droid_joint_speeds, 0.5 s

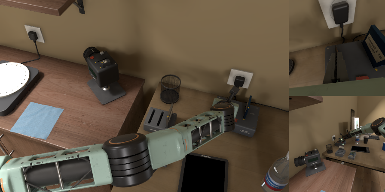R joints 27 76 49 56 6 25 109, 894 46 68, 62 56 -55, 67 -74 0, 2. Torso joints 14. Camera 294 -475 912, 29 61 -74, 90 -43 -1

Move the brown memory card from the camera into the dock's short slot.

[-0.01, 0.04, 0.00, -0.02, 0.00, -0.01, -0.03, 1.00, 0.000]
